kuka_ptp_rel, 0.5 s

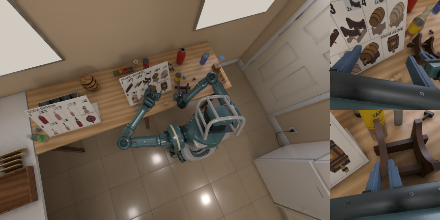R joints 95 1 -115 111 -130 102 137, 429 -14 84, 71 -29 -64, -37 -93 1, 14. L joints 84 78 -72 132 -100 53 24, 451 210 247, 63 -44 -64, -57 -82 0, 91. Torso joints 353. Base. Camera -27 389 1380, 25 -17 -95, -35 -93 7

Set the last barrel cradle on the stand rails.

R: PTP_REL {A1 0.89, A2 -0.59, A3 -0.90, A4 -0.08, A5 0.82, A6 -0.91, A7 0.84}
R: GRIP(0.4)
L: PTP_REL {A1 0.26, A2 -0.06, A3 0.18, A4 -0.09, A5 0.36, A6 0.30, A7 -0.08}
SET_torso({t1 -2.1})
